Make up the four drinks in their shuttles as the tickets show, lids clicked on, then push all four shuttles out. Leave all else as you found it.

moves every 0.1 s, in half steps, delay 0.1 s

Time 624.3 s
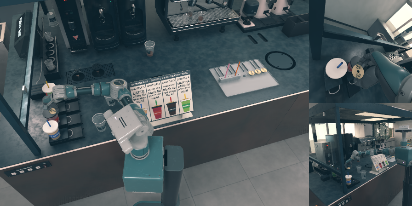C550 R338797484498600501411498545042t515517624i524575626m507574626r490541560l478540555e442760492

R466508452
R472514459
R481518470500498500500
R493522483
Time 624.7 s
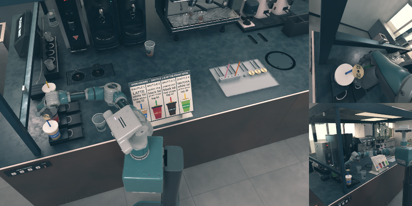C550 R331800474499600501411498545042t515517624i524575626m507574626r490541560l478540555e433762487

R500518494
R503510497
hold
hold
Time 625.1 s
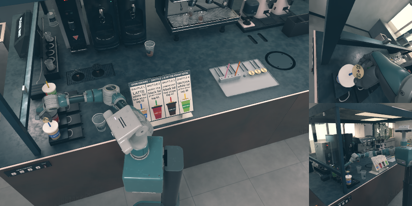C550 R330804472499600501411499545042t515517624i524575626m507574626r490541560l478540555e432764486

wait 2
R501500496
R502504494
R502506494
R501506496
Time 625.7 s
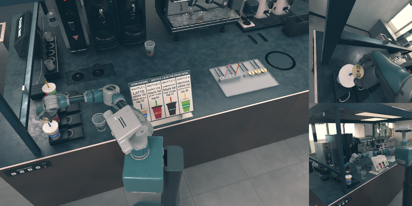C550 R330805472499600501411498545042t515517624i524575626m507574626r490541560l478540555e432764486

hold
hold
hold
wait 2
R503506499
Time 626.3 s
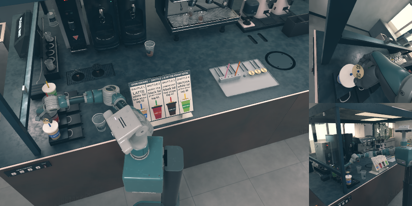C550 R330806472499600501410498545042t515517624i524575626m507574626r490541560l478540555e432765486

R503516499e500500500
R503530497
R503538497
R503544497
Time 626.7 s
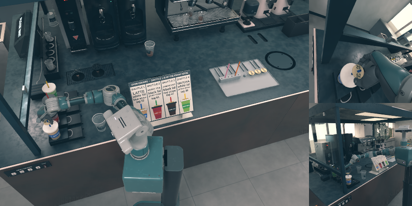C550 R330810472499600501410498545042t515517624i524575626m507574626r490541560l478540555e432765486

R503540499
R503530499
R503520497
hold
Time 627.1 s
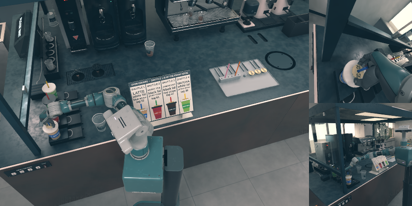C550 R330819472499600501410498544042t515517624i524575626m507574626r490541560l478540555e433769485

hold
hold
hold
hold
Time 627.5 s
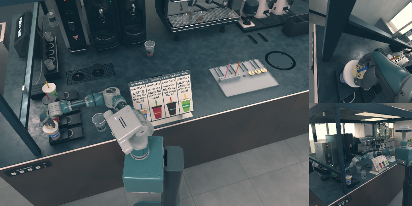C550 R330819472499600501410499544042t515518624i524575626m507574626r490541560l478540555e433769485

Rt501502500i500499500
Rt500501500i500500501m500499500
R503500499t500499500i500501500m500501500
R503496497t500498500i500502500m500502500
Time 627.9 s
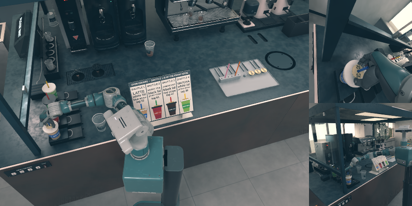C550 R330819472499600501410499544043t515517624i524576626m507574626r490541560l478540555e433769485

R503478497t500497500i500502499m500503500
R503450497t500496500i500503500m500503500
R505424498t500494500i500507500m500508500r500500502l500500502
R511410498i500506500r500499503l501499503
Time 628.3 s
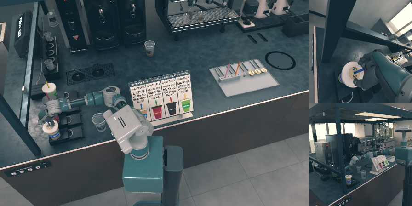C550 R330812472499600501410498545049t515514624i524578626m507578626r490541560l478540555e433767486

R528410504500502500500l501498503e511464517
R550418509501504498500r500499503l501499503e528464524
R561424513499506497500l500500502e539466528
R561430513498506499500r500500502e534474523
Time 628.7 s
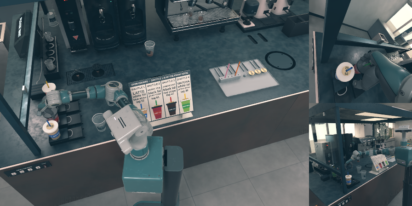C550 R337794474499600501411499547059t514510624i524584626m507584626r490540564l479539558e436760489

R549444511e528484516
R534460505501502498500e519486511
R519478500
hold
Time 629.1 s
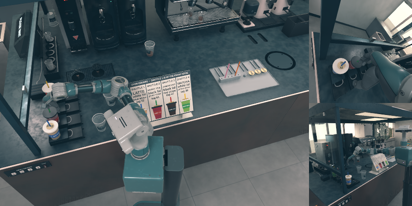C550 R346783476499600501413499549059t514510624i524584626m507584626r490540566l479539559e443756494

hold
hold
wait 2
B498498498
B495495495
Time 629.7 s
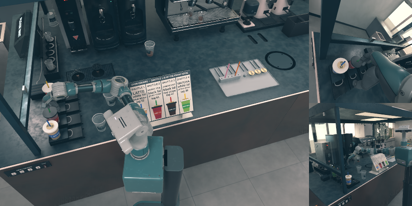C550 R346782476500600501413499549059t514510624i524584626m507584626r490540566l479539559e443755494

B491491492
R506498502 B487487489
B483484486
B479481483
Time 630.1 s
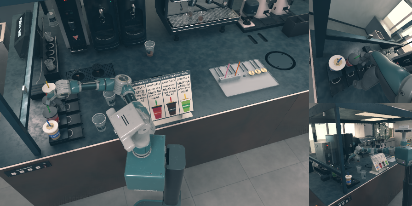C550 R352783483500600501414499551059t515510624i524584626m507584626r490540566l479539559e450755498

B476478481
B473475478
B470472475
B467469473
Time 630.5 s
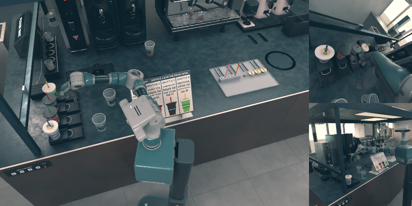C550 R369783499500600501417499556059t515510624i524584626m507584626r490540566l479539559e467755509

B464466471
B461464468
B458462465
B456460464
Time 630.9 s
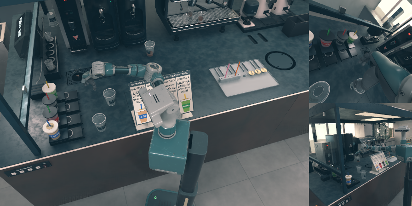C550 R397783523500600501422499563059t515510624i524584626m507584626r490540566l479539559e496755525

B454458463
B452457461
B450456460
B449454459
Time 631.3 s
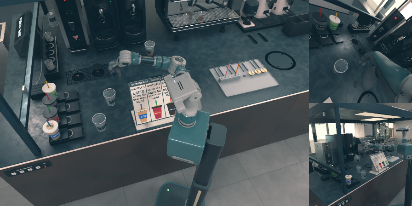C550 R440783553500600501431499572059t515510624i524584626m507584626r490540566l479539559e544755543

B448453458
B448453457
B447452456
B446452456
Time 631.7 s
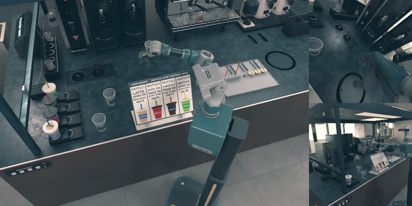C550 R482783575500600501439499580059t515510624i524584626m507584626r490540566l479539559e578755552

B446452457
B447452457
B448453458
B449454458
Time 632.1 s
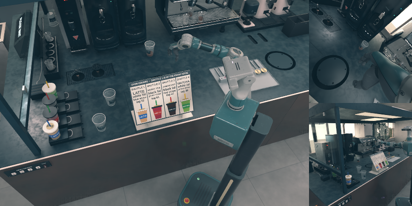C550 R533782594500600501451499587059t515510624i524584626m507584626r490540566l479539559e625755559

B450455459
B451456460
B453457462
B455459463
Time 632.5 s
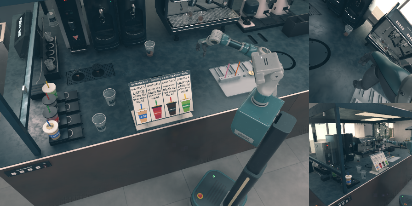C550 R583783605500600501462499592059t515510624i524584626m507584626r490540566l479539559e670755559

B457461465
B459463467
B462465469
B465467471
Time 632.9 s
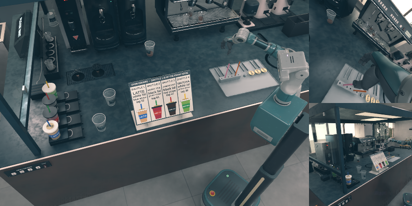C550 R632783611500600501473499596059t515510624i524584626m507584626r490540566l479539559e716755554

B468470474
B472473477
B475477479
B478480482
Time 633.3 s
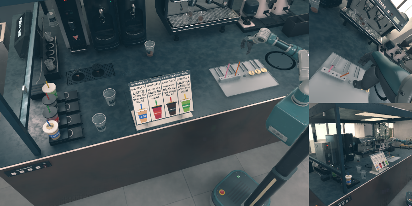C550 R661783611500600501480499598059t515510624i524584626m507584626r490540566l479539559e737755549

B481482485
B485485488
B489489490
B493493493
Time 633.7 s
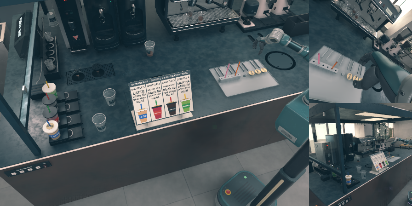C550 R680782610500600501484499599059t515510624i524584626m507584626r490540566l479539559e754755545

hold
hold
R501502498
R518516510500504500500
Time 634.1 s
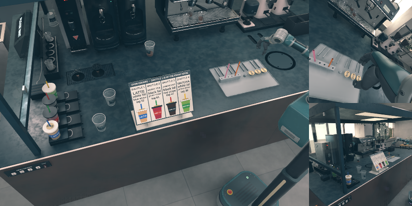C550 R685783610501600501486499599059t515510624i524584626m507584626r490540566l479539559e758755544

R538534526502508501500
R552552539502510501500
R558564548502510501500
R559568550502512501500
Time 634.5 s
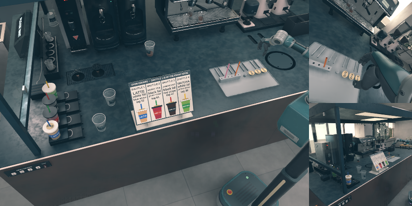C550 R693792617501600501491499600059t515510624i524584626m507584626r490540566l479539559e761757541

R555572549502512501500
R546582539502510501500
R535592527502506501500
R522600516
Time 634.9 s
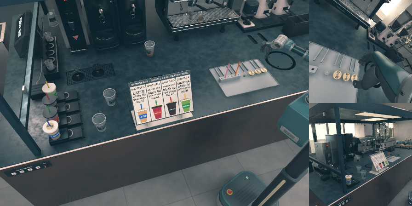C550 R704809627500600501499499600059t515510624i524584626m507584626r490540566l479539559e762762540

R512604508e489526500
R507604505
R505596504
R504580501
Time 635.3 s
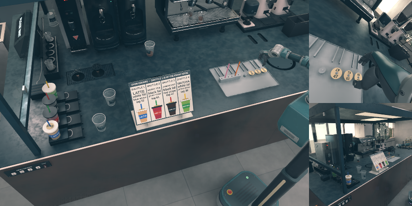C550 R707829630500600502499498600059t515510624i524584626m507584626r490540566l479539559e760766540

R504558499503502499500
R503538499
R501522498
R501510496
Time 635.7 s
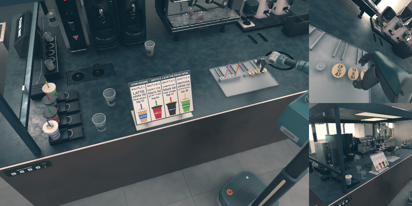C550 R708844630500600502500498600059t515510624i524584626m507584626r490540566l479539559e757772540

hold
hold
R499496497
hold
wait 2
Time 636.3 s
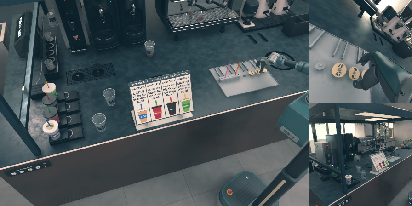C550 R708845630500600502500498600059t515510624i524584626m507584626r490540566l479539559e756773540

R499512496
R499524496
R499526497
R499522497499500502500
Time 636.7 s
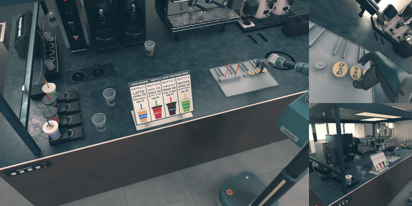C550 R708848630500600502500498600059t515510624i524584626m507584626r490540566l479539559e756774540

R499518496
R499512496
hold
hold
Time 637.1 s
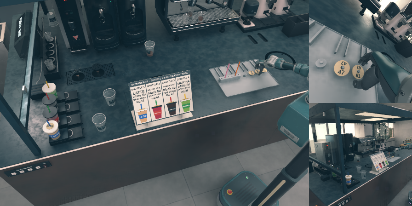C550 R708852630500600502500498600059t515510624i524584626m507584626r490540566l479539559e754776540

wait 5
Rt500506500i500495500m500495500
hold
Ri500495500m500495500
Rt500504500i500495500m500494500
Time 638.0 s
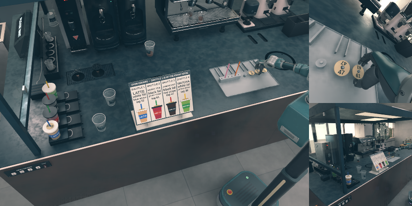C550 R708852630500600502500498600050t515514624i524579626m507580626r490540566l479539559e754776540

Rt500504500i500495500m500494500
Ri500495500m500494500
Rt500499500i500494500m500494500
Rt501503500i500498500m500498499
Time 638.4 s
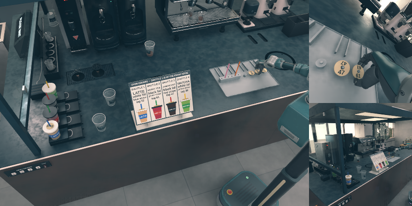C550 R708852630500600502500498600043t515516624i524575626m507574626r490540566l479539559e754776540

Rt501505500r500501498l500500498
Rr500500497
R499494496t500507499i499498499m500498499l500500497
R499486496r500500497
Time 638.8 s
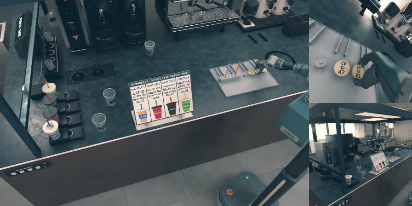C550 R708852630500600502500498600043t515517625i524575626m507574625r490540563l479539558e754776540

R499474497
R499464497
R501446496t501505500i500497500r500501499l500501499
R501422496e515468505
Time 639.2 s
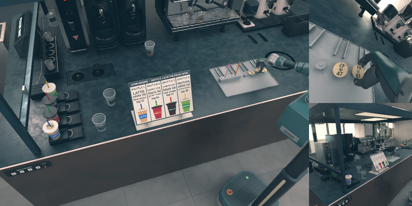C550 R708846630500600502500498600042t515517624i523575625m507574625r490540561l478539556e756774540

R499404496498500499500e518460502
R498398495e513462505
R498396495498498499500
R498394495
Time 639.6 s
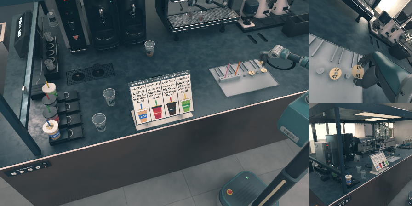C550 R708826630500600501500499600042t515517625i524575626m507574625r490541561l478540555e760766540

R494396492498498499500
R489398488498496499500
R481400483500492500500
R472402476502490501500
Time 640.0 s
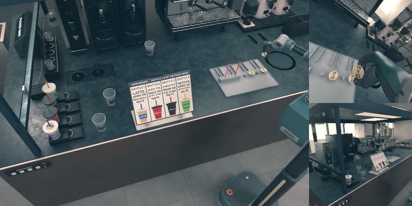C550 R706804629500600501498499600042t515517625i524575626m507574625r490541561l478540555e762760541

R469416472502488501500
R472436476503488499500
R481460483
R491484490500498500500t499505499m500498500
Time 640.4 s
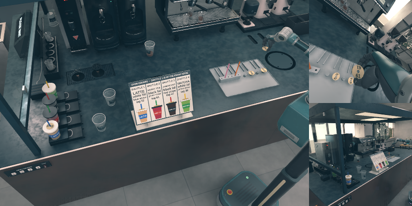C550 R701788625500600503489497599042t515517625i524575626m507574625r490541561l478540555e762756541

hold
hold
hold
B501501500
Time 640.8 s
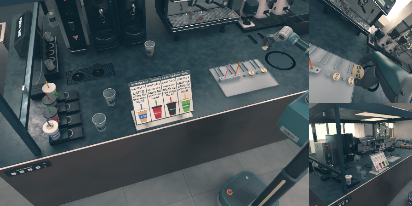C550 R700787624500600502489498599042t514517624i524574626m507574625r490541561l478540555e762756541

B504506504
B509514509
B514523514
Rt502505500 B519530518
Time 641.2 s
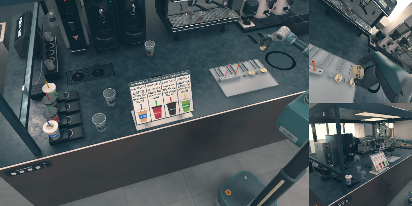C550 R693787624500600502488498599042t514517624i524574626m507574625r490541561l478540555e757756542

B524537523
B527543526
R501498498 B530548529
B532551532
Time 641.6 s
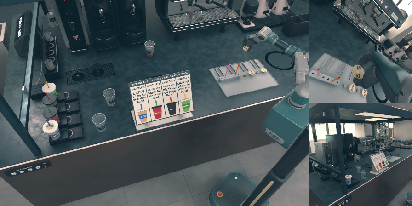C550 R659787622500600502481498598043t515517625i524575626m507574625r490541561l478540555e731756545

B534555534
B535558535
B536559536
B537559537
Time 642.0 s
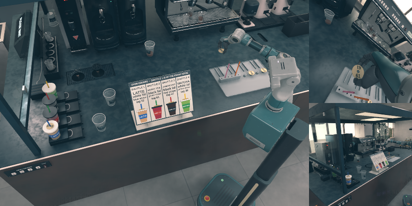C550 R604787614500600502469498595043t515517625i524575626m507574625r490541561l478540555e682756545

B536559536
B535557535
B533554533
Rt499505499 B531550531
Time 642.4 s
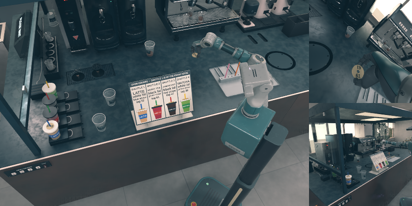C550 R556787601500600502459498591043t515517625i524575626m507574625r490541561l478540555e641756541

B529546528
B526540525
B522533521
B517527516
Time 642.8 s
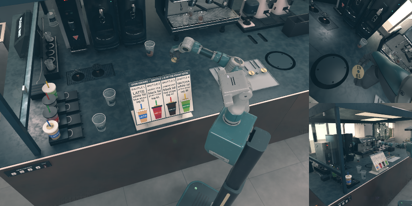C550 R525787589500600502453498588042t514517624i524574626m507574626r490541561l478540555e617756536

B512520512
B508512507
B504505503
B504502502
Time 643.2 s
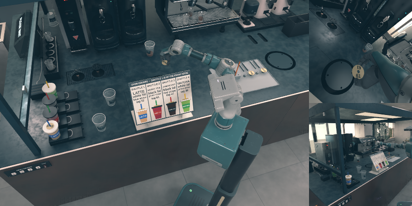C550 R512787583499600502450498587042t514517624i524574626m507574626r490541561l478540555e603756533

Rt501505500 B508504505
B515509509
B521514513
B527518517
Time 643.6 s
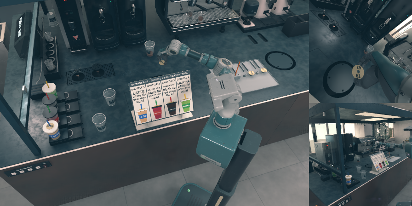C550 R502787582499600502448498585043t514517625i524574626m507574626r490541561l478540555e592756533

B532521520
B537524523
B541526525
B544529527
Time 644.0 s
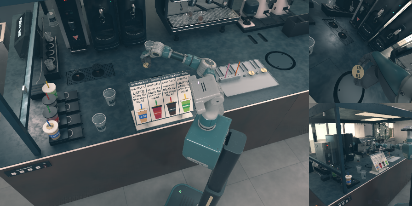C550 R475787576499600502443498582043t514517625i524574626m507574626r490541561l478540555e572756533

B546531529
B549532531
B551533532
B552534532
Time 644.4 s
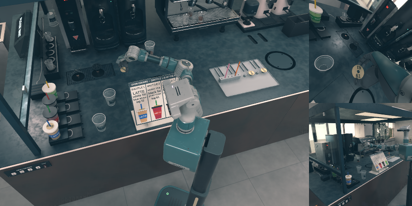C550 R430787562499600502435498576042t514517625i524574626m507574626r490541561l478540555e528756529

B552535532
B551534532
B550533531
B549532530
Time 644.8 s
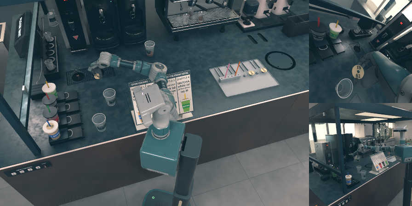C550 R394787547499600502429498570042t514517625i524574626m507574626r490541561l478540555e499756523

B546530528
B543528526
B539525524
B534522522
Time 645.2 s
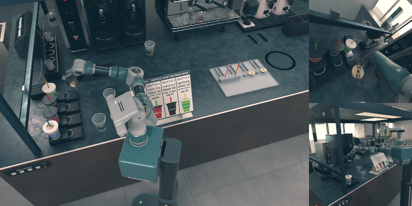C550 R359787529499600502423498564042t514517625i524574626m507574626r490541561l478540555e465756514

B529519519
B524516515
B519512511
B513508508
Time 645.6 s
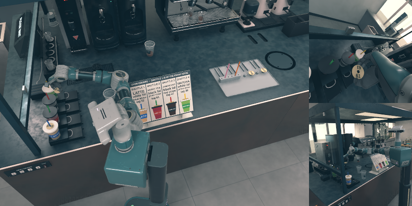C550 R339787517499600502420498560042t514517625i524574626m507574626r490541561l478540555e443756506

B507504504
hold
hold
Rt502505499
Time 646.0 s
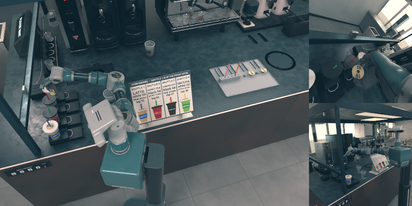C550 R335787514498600502419498559042t514517625i524574626m507574626r490541561l478540555e438756504

hold
hold
hold
hold
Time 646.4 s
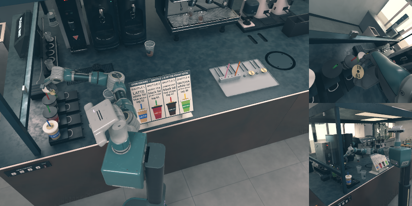C550 R334787514499600502419498559042t516517624i524575626m507574625r490541561l478540555e437756504

hold
R500516494
R498534489500498500500
R496538488t499505500
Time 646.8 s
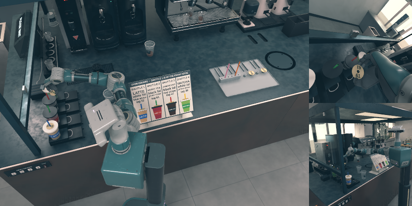C550 R334789513499600501419498559042t516517624i524575626m507574625r490541561l478540555e437756504

R498532489
R499524491
R501516492
hold
